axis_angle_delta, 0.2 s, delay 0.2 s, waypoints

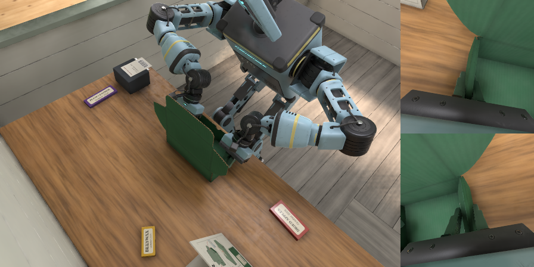R 571 15 47, 48 11 -87, 5 -99 -10, 27. L 563 244 27, 54 1 -84, 1 -100 -1, 10. Base. Camera 1019 525 939, -44 -40 -81, -73 68 7

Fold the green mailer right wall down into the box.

right position: 0.1 -0.5 -0.9; rotation: -0.76 -0.65 -0.07 6.4; gripper: 0.7
left position: 0.1 0.3 -1.8; rotation: 0.04 -0.91 -0.41 1.6; gripper: 0.8
base: -0.1 0.0 0.0
